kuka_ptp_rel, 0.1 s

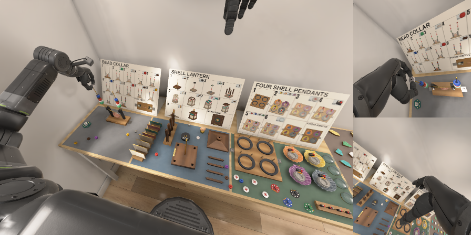R joints 128 14 -78 83 -91 102 -112, 437 0 579, 0 0 -100, 100 0 0, 96, tips 15 -12 123, 21 106 124, 4 106 125, -13 107 122, -28 104 102. L joints 37 69 -17 83 55 -74 25, 492 580 250, 0 -1 -100, -90 -43 1, 5, tips 17 -32 106, 18 -61 108, 7 -44 65, -10 -41 58, -21 -41 52. Torso joints 348. Base. Head 15 49. Camera 72 23 656, 63 17 -76, 25 -97 0

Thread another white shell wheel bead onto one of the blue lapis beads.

L: PTP_REL {A1 0.16, A2 -0.05, A3 0.00, A4 -0.19, A5 0.00, A6 -0.04, A7 -0.18}
L: GRIP(0.0)
